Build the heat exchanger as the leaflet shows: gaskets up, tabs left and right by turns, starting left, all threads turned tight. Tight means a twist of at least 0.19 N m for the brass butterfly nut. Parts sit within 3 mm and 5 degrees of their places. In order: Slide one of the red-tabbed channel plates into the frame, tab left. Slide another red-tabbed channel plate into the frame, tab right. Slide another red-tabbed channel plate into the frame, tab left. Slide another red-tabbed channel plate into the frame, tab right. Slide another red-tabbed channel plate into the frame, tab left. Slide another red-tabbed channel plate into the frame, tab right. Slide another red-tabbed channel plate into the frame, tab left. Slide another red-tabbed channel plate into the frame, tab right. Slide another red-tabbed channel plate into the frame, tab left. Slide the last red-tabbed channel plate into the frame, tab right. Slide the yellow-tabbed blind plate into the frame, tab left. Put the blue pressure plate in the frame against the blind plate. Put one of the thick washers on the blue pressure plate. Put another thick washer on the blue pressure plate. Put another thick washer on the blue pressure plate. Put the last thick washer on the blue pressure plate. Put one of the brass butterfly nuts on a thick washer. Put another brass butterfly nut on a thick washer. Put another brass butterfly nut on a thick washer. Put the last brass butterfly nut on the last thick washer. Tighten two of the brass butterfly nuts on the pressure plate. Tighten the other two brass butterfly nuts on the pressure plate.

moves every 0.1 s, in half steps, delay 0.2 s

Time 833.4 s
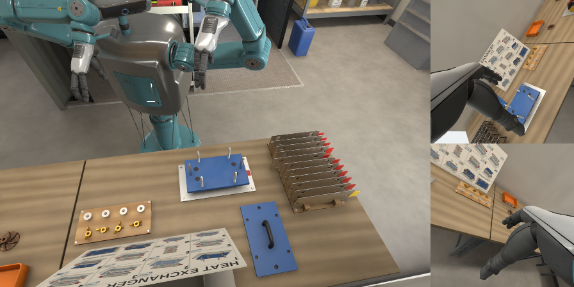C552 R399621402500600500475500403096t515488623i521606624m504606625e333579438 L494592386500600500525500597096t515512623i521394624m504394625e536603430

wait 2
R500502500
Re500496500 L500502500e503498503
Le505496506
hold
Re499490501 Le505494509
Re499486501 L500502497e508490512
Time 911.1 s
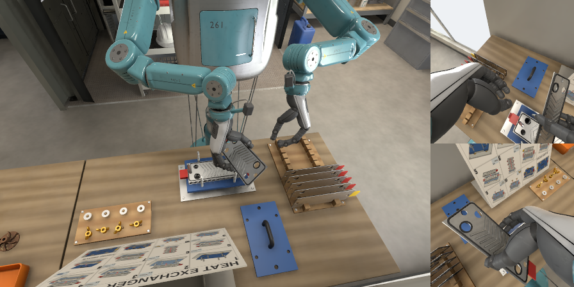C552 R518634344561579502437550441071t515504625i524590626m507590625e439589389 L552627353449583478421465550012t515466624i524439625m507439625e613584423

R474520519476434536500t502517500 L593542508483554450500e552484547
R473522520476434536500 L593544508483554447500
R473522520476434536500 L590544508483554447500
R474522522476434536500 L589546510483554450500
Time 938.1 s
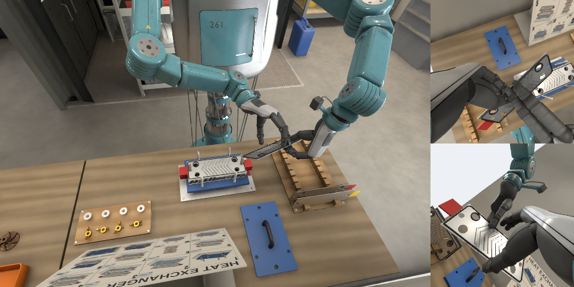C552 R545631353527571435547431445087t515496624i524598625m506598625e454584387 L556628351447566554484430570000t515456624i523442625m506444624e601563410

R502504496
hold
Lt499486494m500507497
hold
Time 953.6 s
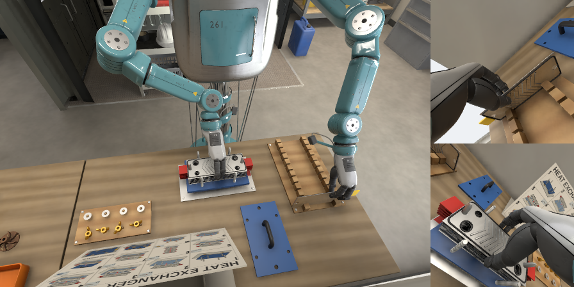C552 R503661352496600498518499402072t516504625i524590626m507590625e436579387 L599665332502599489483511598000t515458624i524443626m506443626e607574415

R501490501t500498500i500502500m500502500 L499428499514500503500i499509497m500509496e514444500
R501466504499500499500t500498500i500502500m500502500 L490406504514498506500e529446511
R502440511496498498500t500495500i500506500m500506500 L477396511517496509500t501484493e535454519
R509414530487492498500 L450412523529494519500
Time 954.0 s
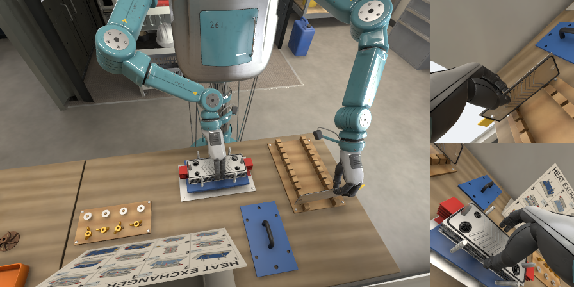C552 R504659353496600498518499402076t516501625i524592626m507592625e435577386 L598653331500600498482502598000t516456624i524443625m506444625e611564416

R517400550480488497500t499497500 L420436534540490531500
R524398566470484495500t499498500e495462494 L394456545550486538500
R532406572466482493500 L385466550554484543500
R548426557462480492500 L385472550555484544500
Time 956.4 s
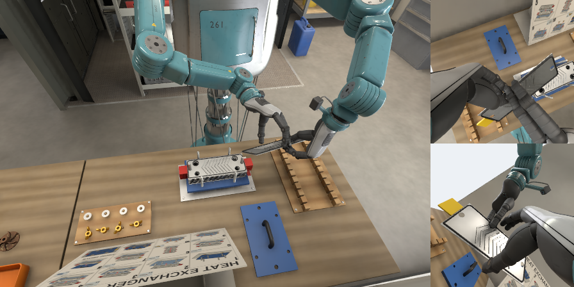C552 R546631354517572433548434442087t515496625i524598625m507598625e459583387 L556629352448566554485430570000t516456624i524443625m507444625e601562410

hold
R500500500
hold
Rt500502500i500498500m500497500
Rt500508500i500492500m500492500
Rt500511500i500489500m500488500
Rt500510500i500491500m500495500
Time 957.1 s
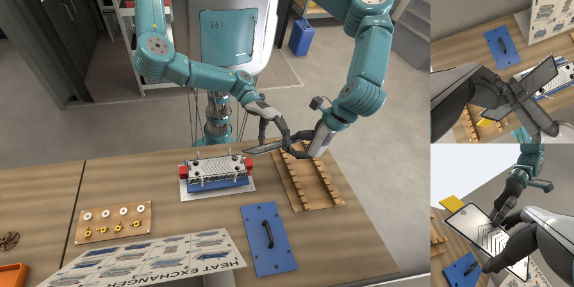C552 R546631353517572433548434442086t515496625i524597626m507597625e459583387 L556629352448566554485430570000t516456624i524443625m507444625e601562410

Rt500499500i500501500m499500500
Rt500506501i500498501m500497500
Rt500514500i499494500m500493499
Rt501519500i499491500m500490499
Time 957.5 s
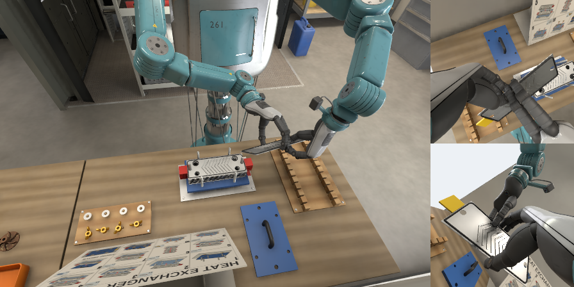C552 R546631353517572433548434442074t515502625i524591626m506591625e459583387 L556629352448566554485430570000t516456624i524443625m507444625e601562410

Ri499491500
Rt501518499i500490500m500490499
hold
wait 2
L500502500t500488495i498506497m499506497
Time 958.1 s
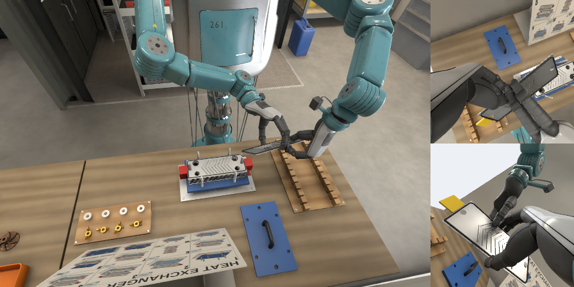C552 R546631353517572433548434442071t515504625i524590625m507590625e459583387 L556629352448566554485430570000t516456624i524443625m507444625e601562410

Lt500496498i499502499m500502499
Lt500501500i500499500m500499500
L500498500t500501500i501499500m500499500
Lt500501500i500498500m500498500
L503496497t500502500i500498500m500498500
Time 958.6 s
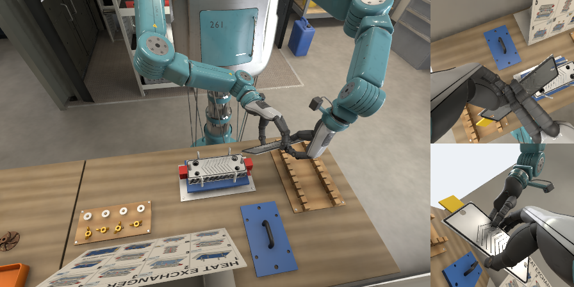C552 R546632353517572433548434442071t515504624i524589625m507589625e459583387 L556629352448566554485430570000t515458624i524442625m507443625e601563410

L512486489499500501500t500506500i500495500m500495500
R494502500501500501500e497492497 L523474487496502498500i500498500m500498500
R473506498511506500500e480490494 L531474507486514494500t500510500i500493500m500493500
R451512497523512501500e462490492 L537482534473526489500t500513500i500489500m500489500
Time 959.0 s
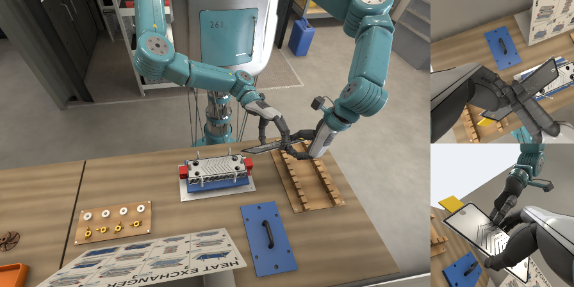C552 R546632353517572433548434442071t515503624i524589625m507589625e459583387 L557627351448566554485430570007t515461624i524439625m507440625e601562410

R429520495537518501500e444488493 L535496563464534488500t500512500i500491500m500491500e593460561
R415524495545522501500e432484495 L529506583459538486500i500496500
R403528493552524503500e424482498 L525514600457542483500
R386536490561528503500e414478502 L526520613451548483500
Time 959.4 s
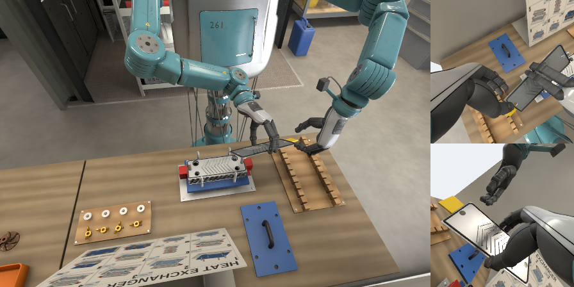C552 R533636353511585448542448425071t515503624i524589625m507589625e448580386 L565625359464581547495448585032t515475624i524428625m507429625e618554421

R383540490562530502500e415478506 L529520624447552481500
R403542493554526502500e435486509 L529520627447552481500
R431542497538518503500e462496509 L524518612454546483500
R463534496520510501500 L517514580466534488500
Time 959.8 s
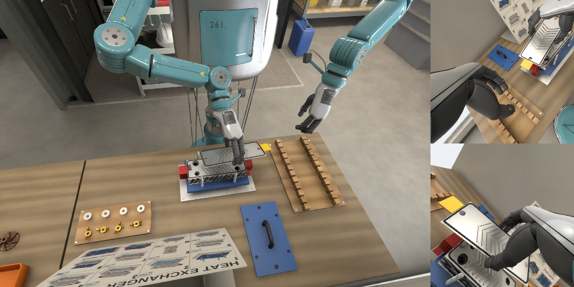C552 R510644352502599486525486404071t515503624i524589625m507589625e432576387 L572629382489597521522482596034t515477624i524429625m507428625e636553445

R486524497 L511510547479522492500
L505504520490510495500
L501502504
hold
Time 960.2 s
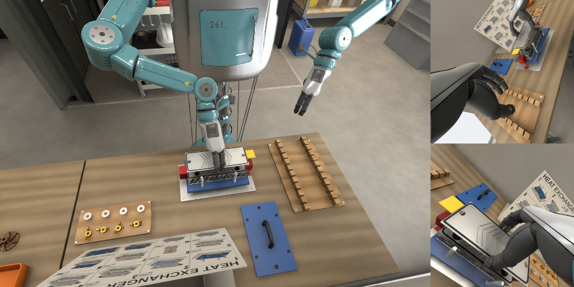C552 R503651352501600500519499402071t515503624i524589625m507589625e429577388 L576632396499600499542501591034t515477624i524429625m507428625e642558460

hold
Re500508503
Re494530511
Re489550521
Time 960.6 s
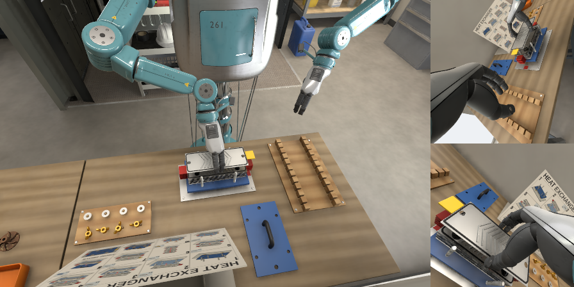C552 R503651352501600499519499402071t515503624i524589625m507589625e429578388 L576632396499600499542501591034t515477624i524429625m507428625e641558459

Re491558525
R500500500500500500500e494558528
Re498558530
Re502556531
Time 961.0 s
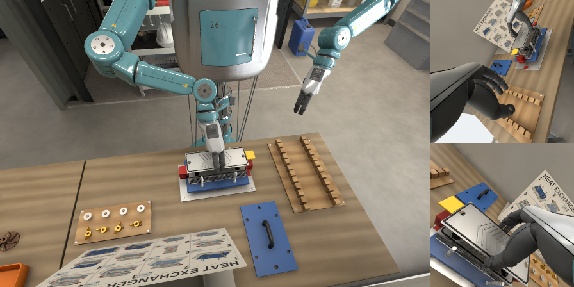C552 R503651352501600499519499402071t515503624i524589625m507589625e427586391 L576632396499600499542501591034t515477624i524429625m507428625e641558459

Re505554531
Re507554534
Re509544530
hold
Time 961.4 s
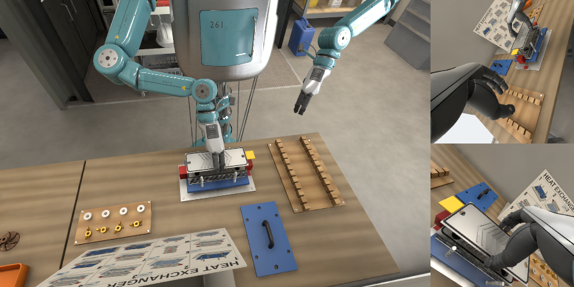C552 R503651352501600500519499402071t515503624i524589625m507589625e428601400 L576632396499600499542501591034t515477624i524429625m507428625e641558459

hold
hold
R500500500
R499502501
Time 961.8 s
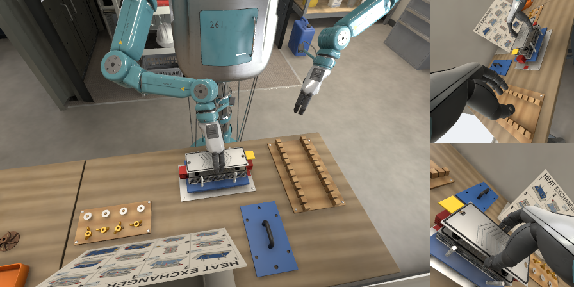C552 R503651352501600499519499402071t515503624i524589625m507589625e428603402 L576632396499600499542501591034t515477624i524429625m507428625e641558459

R499508501500500497500
R500514503502500496500
R500520500
R500524500
R501528501
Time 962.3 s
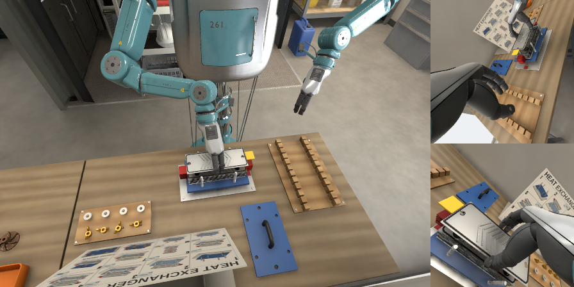C552 R503653352503600500519500402071t515503624i524589625m507589625e428605403 L576632396499600499542501591034t515477624i524429625m507428625e641558459

R501526501
R500518500
R499510499
R500504500
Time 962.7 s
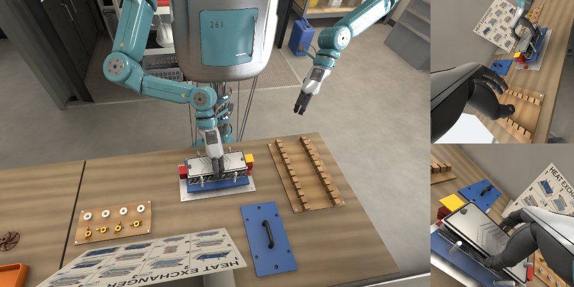C552 R503659352503600500519500402071t515503624i524589625m507589625e429606404 L576632396499600499542501591034t515477624i524429625m507428625e641558459

hold
hold
hold
R499500501t501510500i499496500m500495500 L514504503500504500500
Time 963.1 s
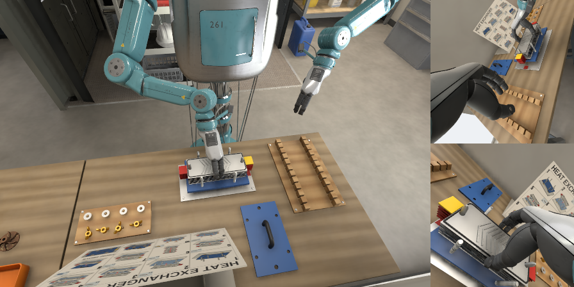C552 R503660352503600500519500402071t515503624i524589625m507589625e429607404 L576632396499600499542501591034t515477624i524429625m507428625e641558459

Rt500499500i500499500m500499500 L532508508500508500500t500495500i499502500m499503500
R500498500i500501500m500501500 L560516514500512500500t500498500m500502500e511510561
R500492500t500499500i500502500m500502500 L586522521501516499500t500497500e510514578
R497474503t500499500i500502500m500502500 L601528526501520499500t501491498i500505499m500505498
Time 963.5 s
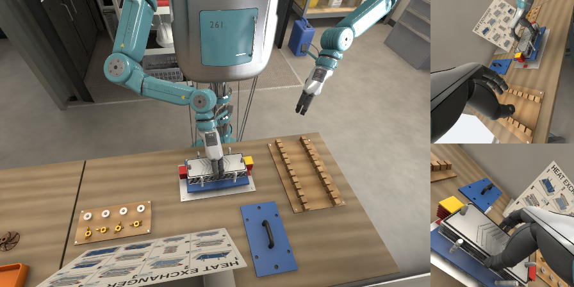C552 R503660352503600500519499402073t516502624i524590625m507590625e428607404 L581633397500600499546501589031t515475624i524430625m506430625e643558467

R490456504500496500500t500501500i500497500m499497500 L605528524500522500500t500499500i500501500m500501500
R469446510500482500500i500491500m499491500 L604528523500520500500t500495499i500503499m500503499
R446446518500468500500i500488500m500488500 L597526521501520499500t499504501i500499501m500499501
R421458527499456501500i500488500m500488500 L572520518500516497500
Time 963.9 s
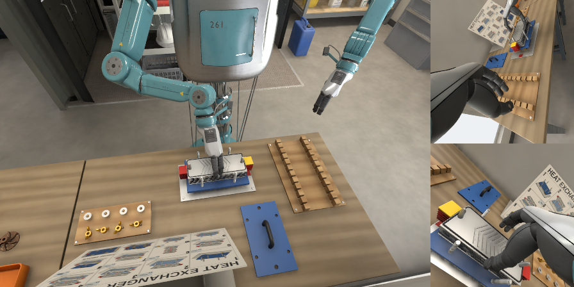C552 R501653353503600500521499402073t515501624i524590625m507589625e423603404 L602639402499600500558500582023t516471623i524433625m507433625e644560482

R406472534500446503500i500488500m500488500 L545512513499512499500
R398480538500440503500t500506500i500499500m500499500 L522506506
R397480537501440501500t500515500i499498499m500498499
R401480535501444501500t500504500i500496500m500496500
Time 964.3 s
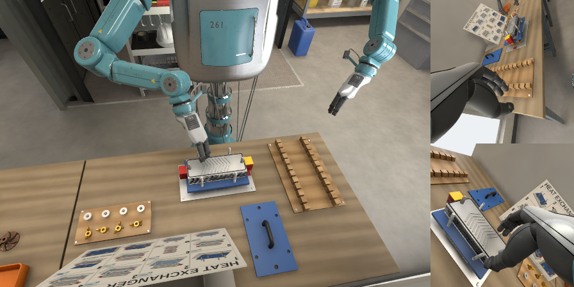C552 R484645359501600500553499415057t516502624i524574625m506574625e400591411 L616643406500600500566500575026t515473624i524432626m507432625e643561484

R409482531501448501500t500505500i500496500m500495500
R431486523500460500500t500507500i500497500
R456490514500476500500t500513500
R479496506501488501500t500507499i500496499m500496499
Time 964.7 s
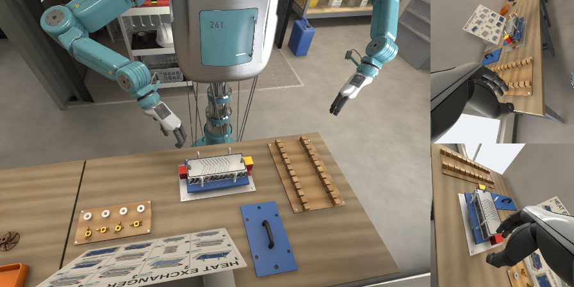C552 R464641366500600500582500442045t515511624i524572625m506571625e386577421 L616643406500600500566500575027t515474624i524432626m507432625e643561484

R493500501t500501500i500499500m500499500
Rt500503500
Rt500507499i500499500m500499500
Rt500502500i500501500m500501500
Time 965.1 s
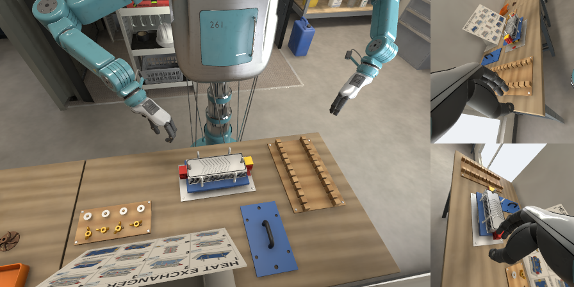C552 R460640367500600500586500449034t516520624i524569625m506569625e385575423 L616643406500600500566500575027t515474624i524432626m507432625e643561484

Rt500502500i500499500m500499500 B501500494
Rt499499501i500501501m500501501 B504499484
B507499472
Rm500501500 B510499460
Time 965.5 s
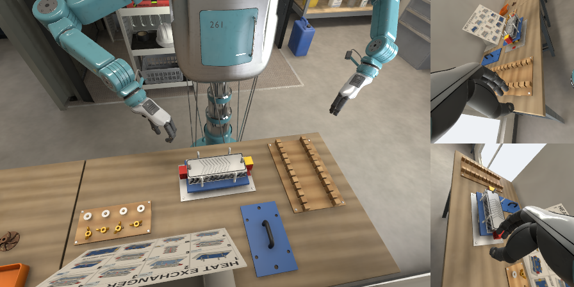C552 R458640368500600500585500448030t516524624i524569625m506569625e384575425 L615643404500600500567500574027t515474624i524432626m507432625e643561481

B513498450
R500500500 B515497441
B517497434
B518497429
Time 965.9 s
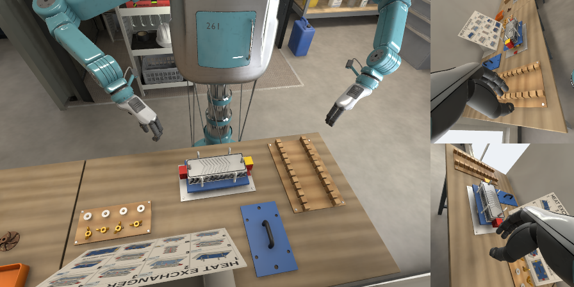C552 R445640370500600500578500437032t515523625i524570626m506570625e377575438 L605643386500600500576500565027t515474624i524432626m507432625e643561455

B518497426
B519497425
B519497427
B517497430
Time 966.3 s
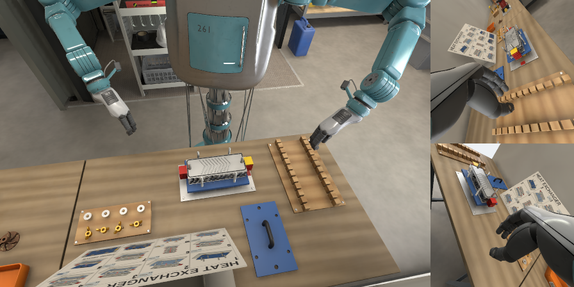C552 R425640377500600500564500423032t515523625i524570626m506570625e373575454 L585643361500600500587500549027t515474624i524432626m507432625e637561426

B516498435
B515498442
B512498451
B509498461
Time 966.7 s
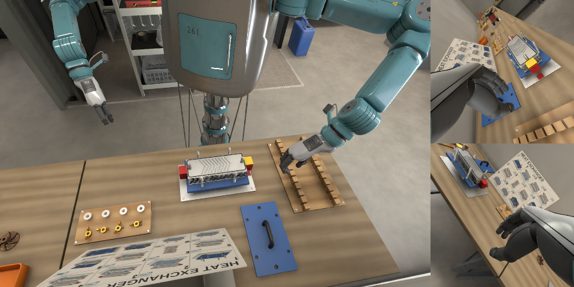C552 R403640391500600500544500410032t515523625i524570626m506570625e371575480 L555643337500600500596500527027t515474624i524432626m507432625e619561384

B507499472
B504500484
hold
hold
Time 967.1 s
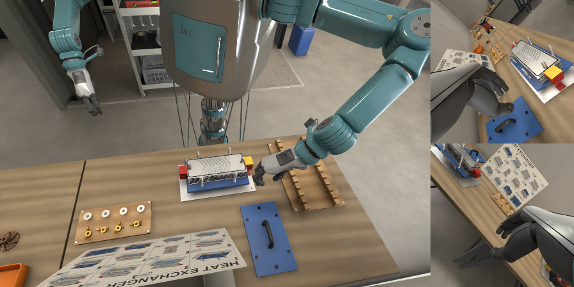C552 R394640399500600500534500406032t515523625i524570626m506570625e372575490 L539643329500600500599500516027t515474624i524432626m507432625e610561371

hold
hold
hold
hold
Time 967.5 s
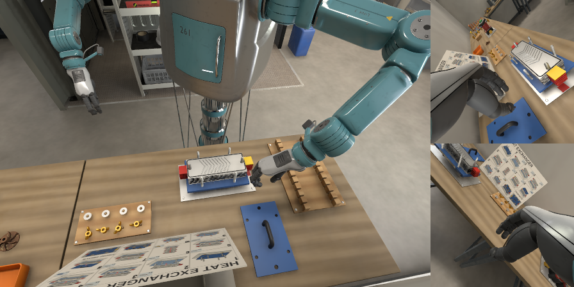C552 R394640399500600500534500406032t515523625i524570626m506570625e372575490 L539643329500600500599500516027t515474624i524432626m507432625e610561372

hold
L502502487
L507506469
L512512442
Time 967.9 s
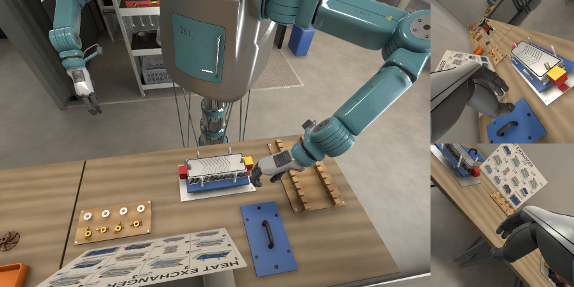C552 R394640399500600500534500406032t515523625i524570626m506570625e372575490 L539643328500600500599500516027t515474624i524432626m507432625e610561371

L515520423
L515532417
L515542423
L510552438
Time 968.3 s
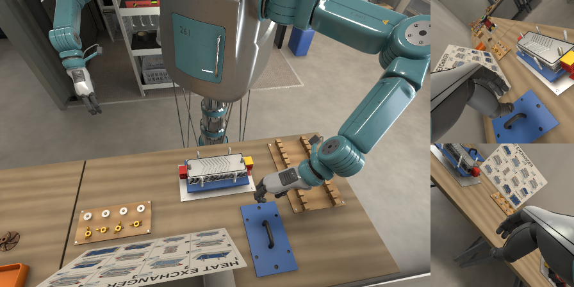C552 R394640399500600500534500406032t515523625i524570626m506570625e372575490 L542647313500600500599500516027t515474624i524432626m507432625e603561362

L508558454
L507548469499498499500e471536484
L505530482e485530492
L503514492
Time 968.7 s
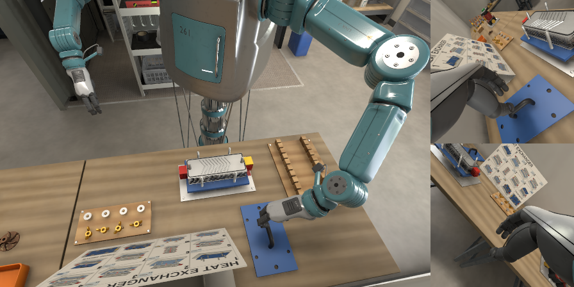C552 R394640399500600500534500406032t515523625i524570626m506570625e372575490 L544658303500600500599500516027t515474624i524432626m507432625e593568355

hold
hold
hold
L501508501500498500500
L501520501
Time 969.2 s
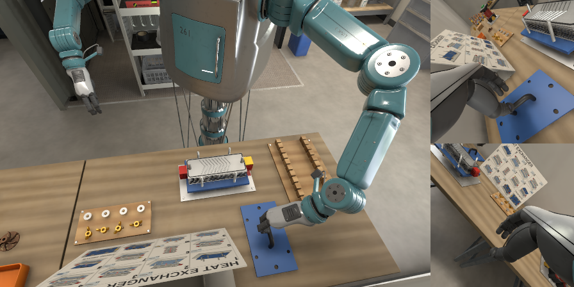C552 R394640399500600500534500406032t515523625i524570626m506570625e372575490 L544660302500600500599500516027t515474624i524432626m507432625e592570354

L500536500500496500500
L501548499500494500500e489538502
L500552500500494500500e487544504
L501548501e484540504
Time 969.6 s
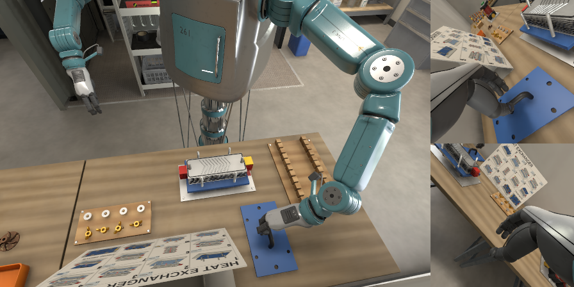C552 R394640399500600500534500406032t515523625i524570626m506570625e372575490 L544667302500600500598500519027t515474624i524432626m507432625e590575354

L500536500e486530502
L500522500e491522503
L500510500e497510503
Le500502500
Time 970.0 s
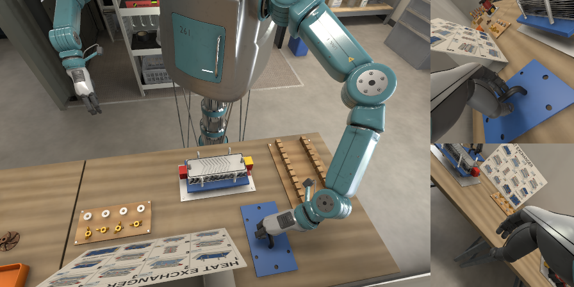C552 R394640399500600500534500406032t515523625i524570626m506570625e372575490 L545675302500600500598500521027t515474624i524432626m507432625e588582355

hold
Lt500498500i500504499m500503500
Lt500496500i500506499m500505500
Lt500496500i500505500m500505500
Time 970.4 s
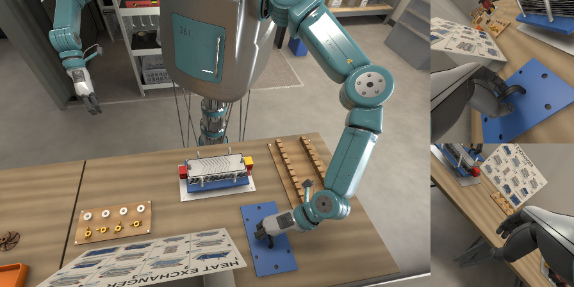C552 R394640399500600500534500406032t515523625i524570626m506570625e372575490 L545675302500600500598500521026t515473624i524433626m507433625e588582355

Lt500496500i500504500m500505500
Lt500497500i500504500m500505500
Lt500497500i500505500m500505500
Lt500496500i500504500m500505500
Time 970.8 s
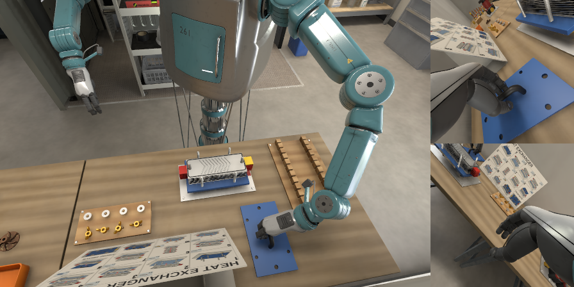C552 R394640399500600500534500406032t515523625i524570626m506570625e372575490 L545675302500600500598500521014t515469624i524439625m507440625e588582355

Lt500496500i500505500m500501500
Lt500496500i500501500
Lt500496500i500499500m500499499
Lt500496500
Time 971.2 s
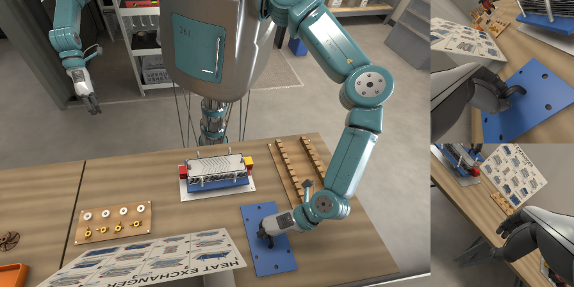C552 R394640399500600500534500406032t515523625i524570626m506570625e372575490 L545675302500600500598500521007t515464624i524443626m507442626e588582355

Lt500496500
Lt500498499i500503499m500502499
Lt500493497i499506498m499505498
Lt501488495i498509497m499508497
Lt501486495
hold
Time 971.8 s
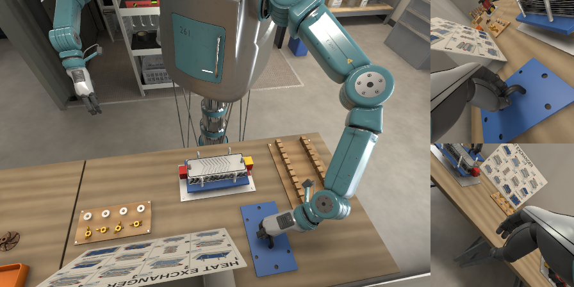C552 R394640399500600500534500406032t515523625i524570626m506570625e372575490 L545675302500600500598500521004t515461624i524443625m506442625e588582355

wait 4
L499494499
hold
hold
L497488500
L497480500
L499462501
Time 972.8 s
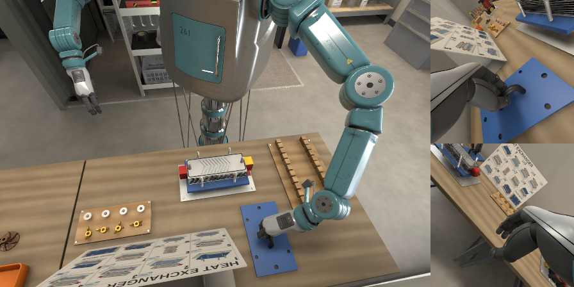C552 R394640399500600500534500406032t515523625i524570626m506570625e372575490 L545675302501600500598499521002t515460624i523443625m506443625e588582355

L500442503
L497408511
L495390521500500503500
L495384532
